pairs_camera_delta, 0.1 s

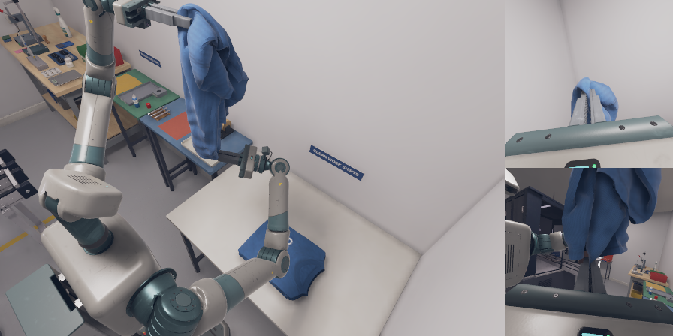R -154 -52 1001, -98 -20 -2, 13 -73 67, 3. L -157 -362 675, 93 33 -13, -33 69 -64, 7. Base. Camera 1276, 0 -67 -74

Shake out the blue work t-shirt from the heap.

R: position x=+0 y=-17 z=-19 rotation rx=+0.1 ry=+0.0 rz=+0.0 grip=-3 | L: position x=+0 y=-18 z=-20 rotation rx=+0.0 ry=+0.1 rz=+0.0 grip=-2 | base forward=+0 left=+0 turn_left=+0.0
